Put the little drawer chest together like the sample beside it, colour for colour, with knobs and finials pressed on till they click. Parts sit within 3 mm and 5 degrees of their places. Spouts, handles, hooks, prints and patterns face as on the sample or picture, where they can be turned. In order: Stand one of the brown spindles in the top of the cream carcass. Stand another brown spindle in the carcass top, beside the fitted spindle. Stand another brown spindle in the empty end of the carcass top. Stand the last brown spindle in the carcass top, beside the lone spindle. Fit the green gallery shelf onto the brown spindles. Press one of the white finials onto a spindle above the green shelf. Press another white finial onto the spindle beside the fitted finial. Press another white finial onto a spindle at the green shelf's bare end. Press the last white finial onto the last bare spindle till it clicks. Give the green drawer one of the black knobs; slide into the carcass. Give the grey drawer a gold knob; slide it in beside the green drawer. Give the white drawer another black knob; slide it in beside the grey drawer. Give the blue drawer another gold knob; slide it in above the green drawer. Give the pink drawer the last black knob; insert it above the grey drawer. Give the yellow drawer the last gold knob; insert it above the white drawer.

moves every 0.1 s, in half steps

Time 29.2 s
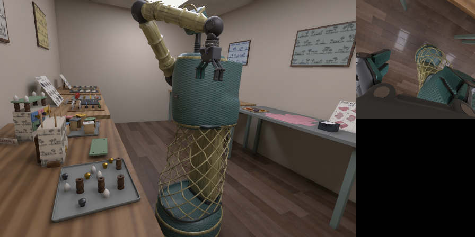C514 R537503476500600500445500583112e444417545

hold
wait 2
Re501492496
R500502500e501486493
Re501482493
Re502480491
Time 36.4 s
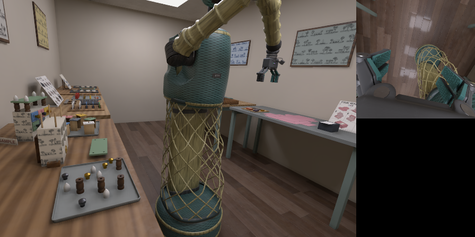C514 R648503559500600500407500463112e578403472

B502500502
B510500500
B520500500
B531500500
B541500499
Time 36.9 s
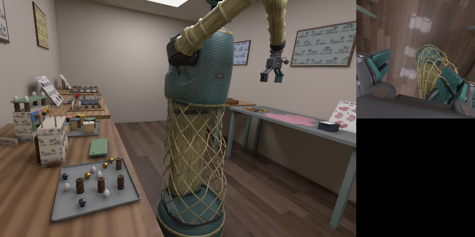C514 R652503550500600500407500462112e582403465

B548500499
B555500500
B560500500
B563500500
B565500500
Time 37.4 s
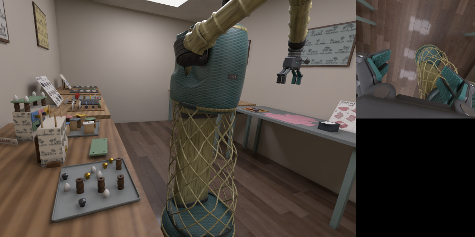C514 R664503520500600500407500463112e593403437

B564500500
B561500500
B556500500
B550500500
B541500500
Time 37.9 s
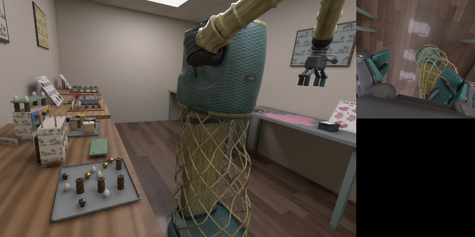C514 R676503492500600500407500463112e605403407

B532500500
B523500500
B512500500
B503500498
B500500493
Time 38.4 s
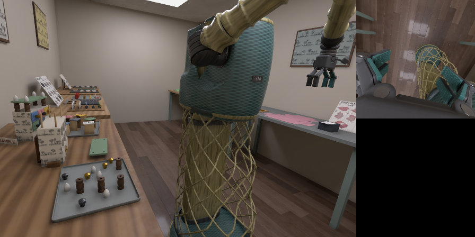C514 R679503484500600500407500463112e609403397

B499500486
B499500479
R499500494 B500500472
B500500465
B499500458
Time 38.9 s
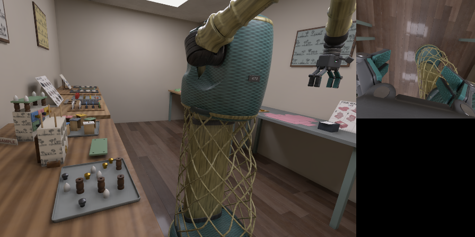C514 R676503473500600500404500473112e599403394

B499500452
B500500446
B500500441
B500500437
B500500432
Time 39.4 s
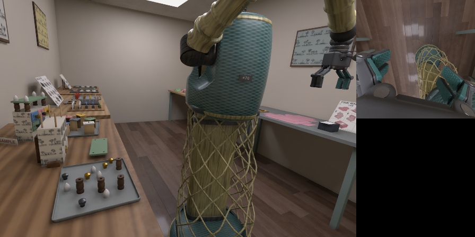C514 R666503454500600500400500492112e574403392

B500500428
B500500424
R498500499 B500500422
B500500420
B500500419
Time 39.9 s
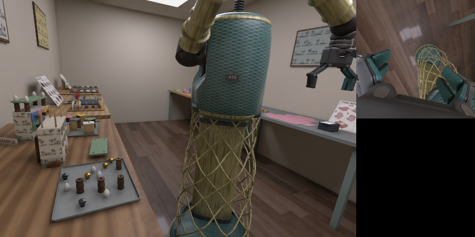C514 R643503427500600500403500524112e539403396

B500500416
B500500416
B500500416
B500500417
B500500419
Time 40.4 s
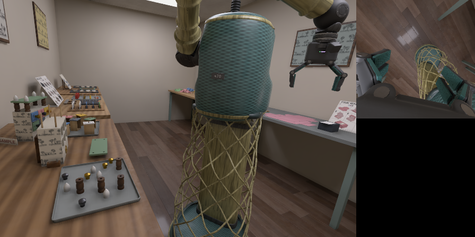C514 R616503410500600500414500550112e505403412

B500500421
B500500423
B500500426
B500500429
B500500434
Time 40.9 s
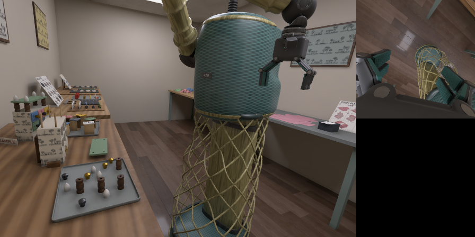C514 R583503402500600500433500575112e479403436

B500500439
B500500444
B500500450
B500500456
R503500500 B500500461
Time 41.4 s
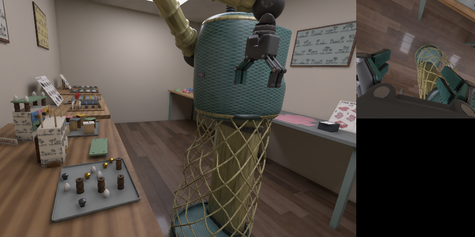C514 R563503401500600500448500585112e466403456

B500500468
B500500475
B500500482
R503500500 B500500490
hold
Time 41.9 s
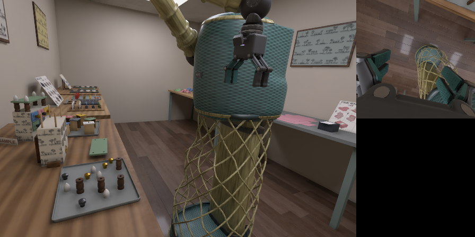C514 R554503403500600500456500590112e462403465

hold
hold
hold
hold
hold
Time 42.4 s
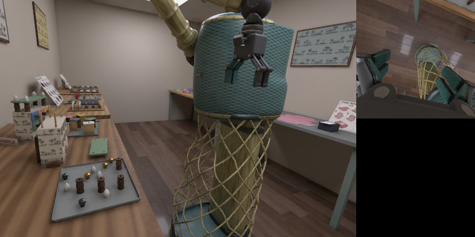C514 R554503403500600500456500590112e462403465

R498500496497500500500
R496502489496500499500
R495502483493500499500
R492502475490500500500
R489502468486500499500
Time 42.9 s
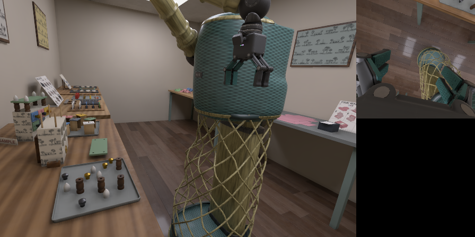C514 R553503399500600494456505589112e462403466

R488504464483500499500
R484502459481500498500
R482500452478500498500
R480498448476498498500
R480496445474496497500
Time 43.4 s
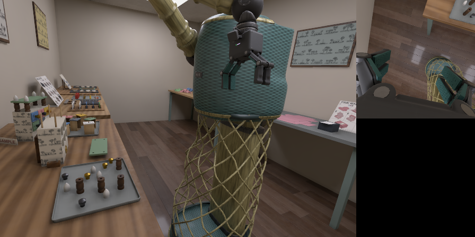C514 R548504387502597476455522587112e460402467

R478494441470496496500
R478492438468494498500
R476486440468492498500e489494514
R476484440467490497500e488494516
R478480441467486497500e486496517
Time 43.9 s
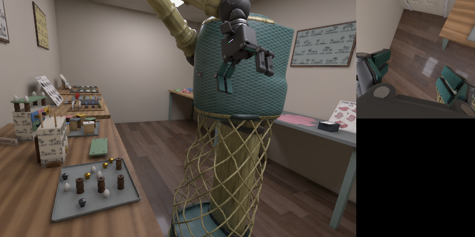C514 R542501370507587450451546574112e456402471

R480478445467484497500e486496517
R480476451467482497500e483496517
R483476458468478498500e483498517
R485476465470476499500e482498519
R486478473473474499500e481500521
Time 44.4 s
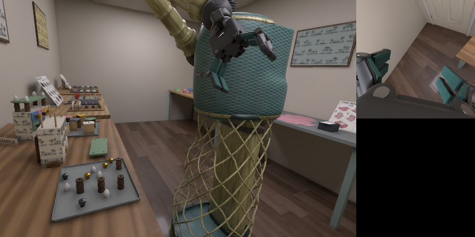C514 R537495357520569430441565547112e453401475

R488480480474470500500e479500519
R488482490476468501500e481500521
R487478500478468502500e477500525
R485474509482466503500e476498530
R483476515485466506500e477496532
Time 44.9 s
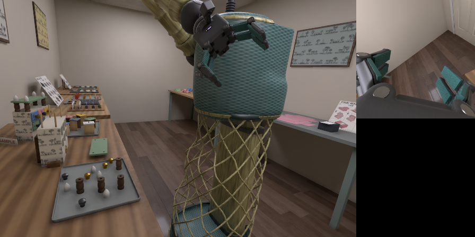C514 R533488356542553427429570510112e448400482

R480482522487466507500e478494534
R478492531491464511500e478494534
R472500542493462515500e480492535
R465508547498464516500e480492535
R460514550501466518500e483492535
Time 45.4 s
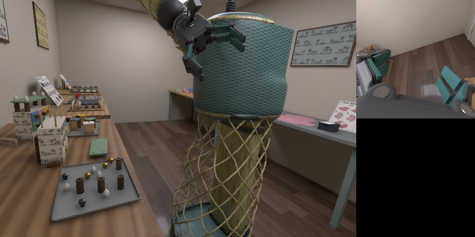C514 R525488366558555440423561481112e442398491

R453522552505468522500e484492533
R448528556507470523500e487492533
R439532557510472526500e487492533
R434534560512474527500e489492530
R425536558513476528500e489492530
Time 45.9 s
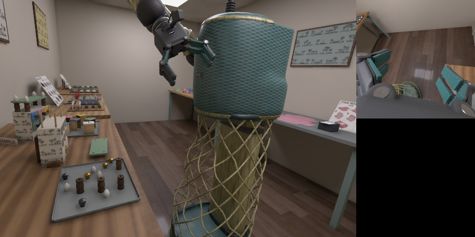C514 R509496382557572460418544464112e437397501

R421536557515480530500e490494528
R417534556515482530500e490494528
R415532555516484531500e493494525
R415530552516488531500e494494523
R414524549515490530500e495494522
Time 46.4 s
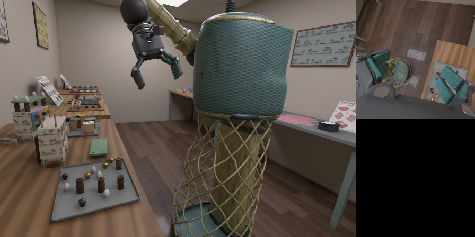C514 R486505397539590478414527457112e433396509

R414520547516490528500e497494520
R418516542516492528500e496494517
R422514537514494527500e498494516
R426510535513496526500e498494516
R433506533511498524500e498496516
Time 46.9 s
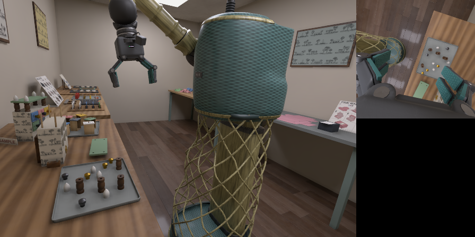C514 R464509409517598492412512454112e431396515

R439502528508498522500e499494514
R447502524508498519500e500496510
R455500521507500516500e499496507
R465500515506500512500e501498506
R473500512505500509500e502498504
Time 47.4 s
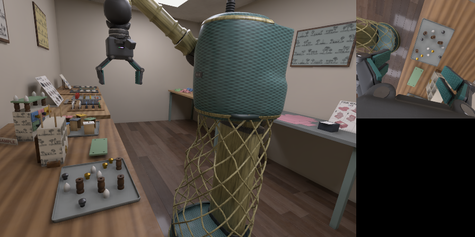C514 R451510415503600499411502454112e430395519

R480500509504500508500e502498501
R488498506
hold
hold
hold
R501508498500500500460
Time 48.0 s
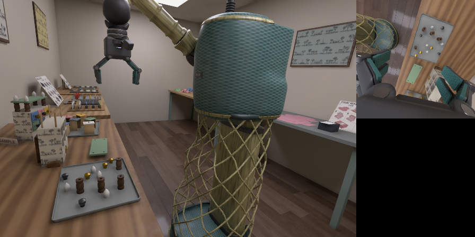C514 R449510416500600500411500454112e430395520

R501518498500500500460
R500538500500500500460
R500556500500500500460e491524480
R500576500500500500460e487534472
R500592500500500500474e486540463
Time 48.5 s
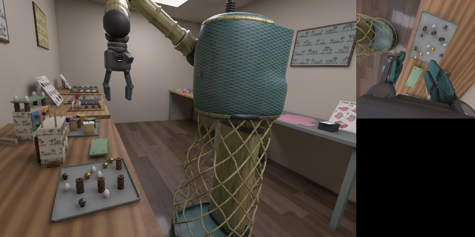C514 R449522416500600500411500454048e428400515

R501600498e487546459
R500604500e488550457
R502606501e491552454
R500602500499498502500e492554453
R500600500e492554455
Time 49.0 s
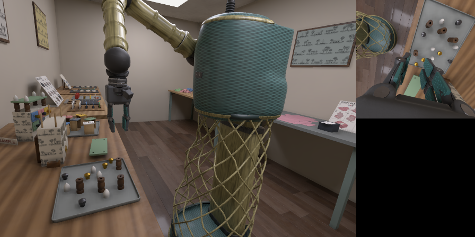C514 R449551416500600500411500454034e425414502

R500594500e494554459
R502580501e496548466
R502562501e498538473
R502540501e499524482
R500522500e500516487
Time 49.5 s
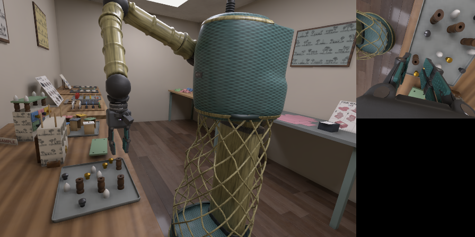C514 R449570416500600500411500453034e424426494

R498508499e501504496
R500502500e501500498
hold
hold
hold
